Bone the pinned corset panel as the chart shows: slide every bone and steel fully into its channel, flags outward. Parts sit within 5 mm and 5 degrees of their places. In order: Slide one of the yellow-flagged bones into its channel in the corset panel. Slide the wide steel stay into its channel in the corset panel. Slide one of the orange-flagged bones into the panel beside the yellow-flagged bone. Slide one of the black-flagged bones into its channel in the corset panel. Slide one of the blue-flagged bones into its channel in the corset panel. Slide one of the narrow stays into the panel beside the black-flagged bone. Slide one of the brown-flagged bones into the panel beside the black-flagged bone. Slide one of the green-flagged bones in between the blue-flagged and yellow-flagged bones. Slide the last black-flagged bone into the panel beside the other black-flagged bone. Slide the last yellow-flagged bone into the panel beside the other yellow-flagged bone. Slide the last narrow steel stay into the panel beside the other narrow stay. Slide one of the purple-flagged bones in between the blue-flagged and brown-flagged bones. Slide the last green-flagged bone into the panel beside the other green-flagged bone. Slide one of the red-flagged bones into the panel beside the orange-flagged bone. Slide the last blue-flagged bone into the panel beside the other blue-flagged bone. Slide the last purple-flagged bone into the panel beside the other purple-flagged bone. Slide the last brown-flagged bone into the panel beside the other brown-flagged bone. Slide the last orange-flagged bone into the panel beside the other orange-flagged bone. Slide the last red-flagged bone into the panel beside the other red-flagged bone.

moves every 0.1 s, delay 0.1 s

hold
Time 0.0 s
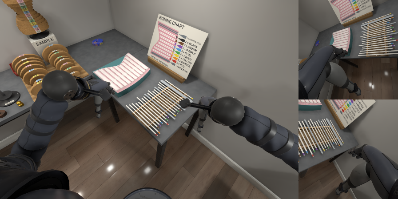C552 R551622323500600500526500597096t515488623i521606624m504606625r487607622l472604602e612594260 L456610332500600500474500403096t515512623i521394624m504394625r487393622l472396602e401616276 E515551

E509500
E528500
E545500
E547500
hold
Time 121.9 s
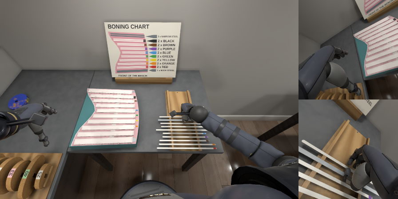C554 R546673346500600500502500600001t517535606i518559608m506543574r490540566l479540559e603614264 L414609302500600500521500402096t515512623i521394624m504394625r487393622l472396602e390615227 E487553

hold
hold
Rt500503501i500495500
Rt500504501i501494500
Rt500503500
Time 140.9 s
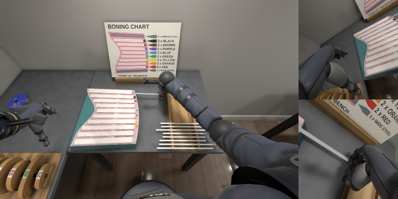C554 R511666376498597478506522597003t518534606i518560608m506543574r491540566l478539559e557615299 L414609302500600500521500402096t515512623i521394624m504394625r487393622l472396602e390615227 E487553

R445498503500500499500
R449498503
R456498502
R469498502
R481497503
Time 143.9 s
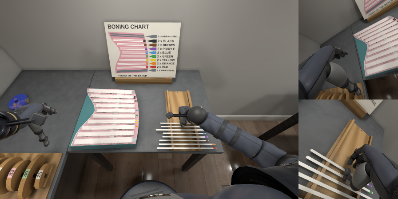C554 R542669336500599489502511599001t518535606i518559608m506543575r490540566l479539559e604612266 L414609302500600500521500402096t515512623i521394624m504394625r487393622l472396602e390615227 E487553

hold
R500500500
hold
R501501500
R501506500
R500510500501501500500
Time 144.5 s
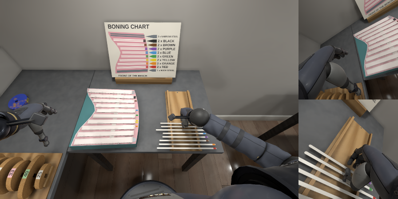C554 R544670335500599489502511599001t518535606i518559608m506543575r490540566l479539559e606611264 L414609302500600500521500402096t515512623i521394624m504394625r487393622l472396602e390615227 E487553

R500510500
R500507501501500500500
R500503503508500500500
R500500503514500500500e502501487
R500499501511500500500
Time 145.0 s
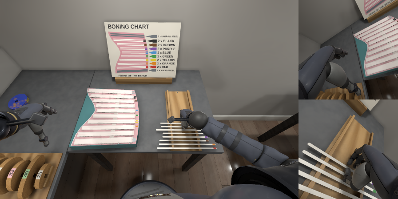C554 R544674336500600497503503600001t518535606i518559608m506543575r490540566l479539559e605613260 L414609302500600500521500402096t515512623i521394624m504394625r487393622l472396602e390615227 E487553

hold
hold
hold
hold
hold
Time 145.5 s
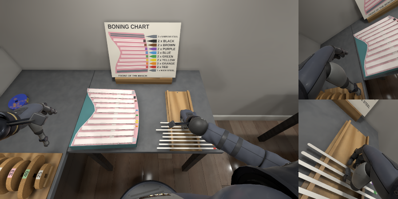C554 R544673337500600504502496600001t518535606i518559608m506543575r490540566l479539559e606613259 L414609302500600500521500402096t515512623i521394624m504394625r487393622l472396602e390615227 E487553

Rt500504501i501495500
Rt500504500
Ri500494500
Rt500497499i500499499
Rt500499499i500498498m500500498r500500499l500500499
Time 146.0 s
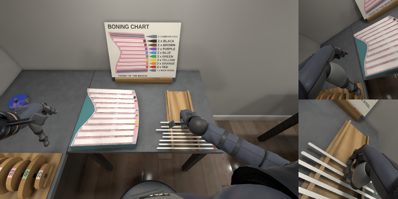C554 R544673337500600504503496600000t518538607i519555609m506543575r490540566l479539559e606613259 L414609302500600500521500402096t515512623i521394624m504394625r487393622l472396602e390615227 E487553

Rm500500497r500500498l500500498
R500499500r500500497
R500496500m500500498r500501498
R499491501m500500498l500500499
R497483503i500499500r500501499
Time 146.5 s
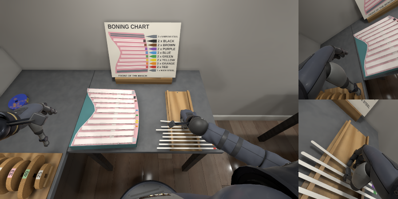C554 R544672337500600504503496600000t518536606i519554607m506543571r490541563l478539557e606613259 L414609302500600500521500402096t515512623i521394624m504394625r487393622l472396602e390615227 E487553

R492477507r500500499
R481478517499500500500t500501500
R470483526
R463491531498500501500t500502499
R462497532498500501500i500498499
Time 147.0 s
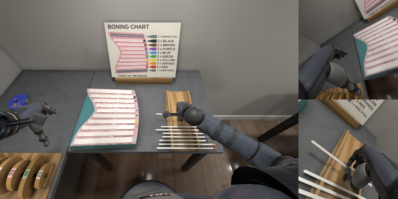C554 R536663344500600503503497600000t518536606i519554608m506543570r490541562l478539557e599616267 L414609302500600500521500402096t515512623i521394624m504394625r487393622l472396602e390615227 E487553

R464500530e463508530
R470500525499500500500
R479500518
R488500510
R495499504500500501500
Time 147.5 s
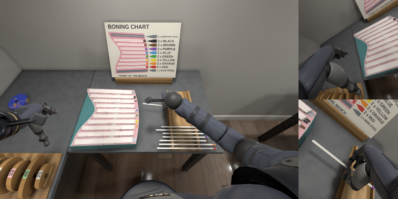C554 R519663358499600500503500600000t518537606i519554608m506543570r490541562l478539557e581620281 L414609302500600500521500402096t515512623i521394624m504394625r487393622l472396602e390615227 E487553

hold
hold
hold
R497502500500494498500
R494503501500488496500
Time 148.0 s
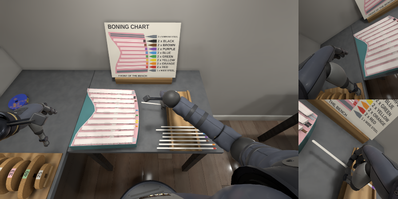C554 R518662359498600500503500600000t518537606i519554608m506543570r490541562l478539557e580620282 L414609302500600500521500402096t515512623i521394624m504394625r487393622l472396602e390615227 E487553

R492502501500491497500
R490503500
R488505500
R487507500
R487505500
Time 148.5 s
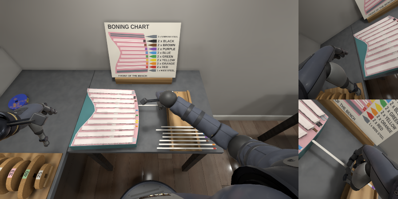C554 R512665360502600500491500600000t518537606i519554608m506543570r490541562l478539557e576620285 L414609302500600500521500402096t515512623i521394624m504394625r487393622l472396602e390615227 E487553

R484502500
R477501501
R469500501
R462500501
R460501500e468500510
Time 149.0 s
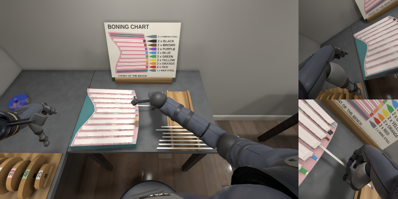C554 R500666360502600500491501600000t518537606i519554608m506543570r490541562l478539557e564622287 L414609302500600500521500402096t515512623i521394624m504394625r487393622l472396602e390615227 E487553

R468500501
R480500501
R491500500
hold
hold
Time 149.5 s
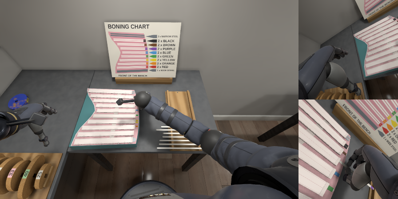C554 R488666360502600500491501600000t518536606i519554608m506543570r490541562l478539557e556621290 L414609302500600500521500402096t515512623i521394624m504394625r487393622l472396602e390615227 E487553

Rt500501500
Ri500499500
Rt500499500i500501500
Rt500498500i500503500
Rt500497500
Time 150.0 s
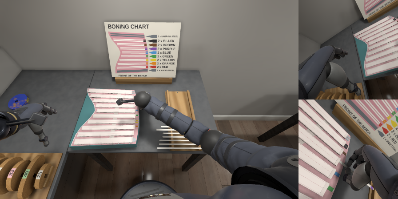C554 R488666360502600500491500600000t518536606i519554608m506543570r490541562l478539557e556621290 L414609302500600500521500402096t515512623i521394624m504394625r487393622l472396602e390615227 E487553

Rt500499500i499504500m500500501r500500501l500500501
R501500500m500500502r500500502l500500502
R505500500t500501500m500500502
R510498500m500500502r500500502
R520495500496502500500m500500502r500500502l501500501
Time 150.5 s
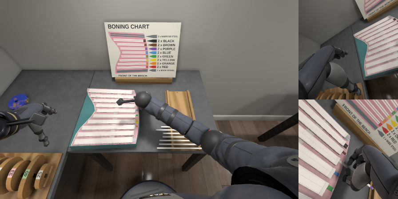C554 R488666360502600500491500600001t517535606i518558608m507543572r490541564l478539558e557621290 L414609302500600500521500402096t515512623i521394624m504394625r487393622l472396602e390615227 E487553

R530494499491504501500
R537496497490504501500
R541498495490504500500
R543500494491504500500r500499501
R541501493492504500500
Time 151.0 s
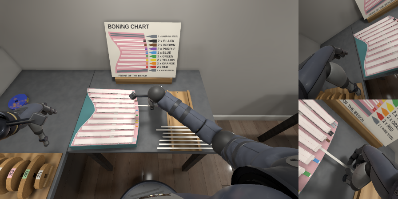C554 R505664359501599486497514599001t518535606i518559608m507543574r490541566l479539559e567620289 L414609302500600500521500402096t515512623i521394624m504394625r487393622l472396602e390615227 E487553

R535502493492504500500
R527502495493503500500e518495498
R514505497
R502507500
R492505500
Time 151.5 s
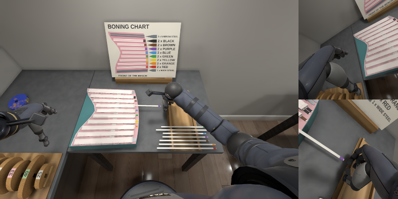C554 R521666355499597474503526597001t518535606i518559608m507543574r490540566l479539559e577619286 L414609302500600500521500402096t515512623i521394624m504394625r487393622l472396602e390615227 E487553

R483501501
R471499501
R461499501
R455499501
R454499501
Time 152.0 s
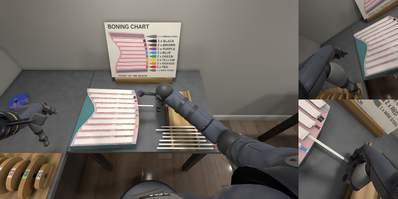C554 R509666356499597474503526597001t518535606i518559608m507543574r490540566l479539559e568620289 L414609302500600500521500402096t515512623i521394624m504394625r487393622l472396602e390615227 E487553

R457498501
R463498501
R473498501
R483497502
R490498501
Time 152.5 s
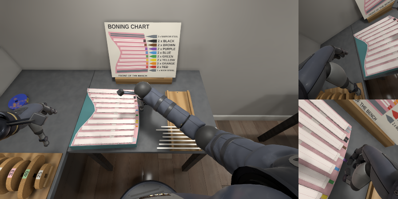C554 R487665356500597474503526597001t518535606i518559608m507543574r490540566l479539559e549619294 L414609302500600500521500402096t515512623i521394624m504394625r487393622l472396602e390615227 E487553

R494498500
R496499500
R497500500
R498501500
hold
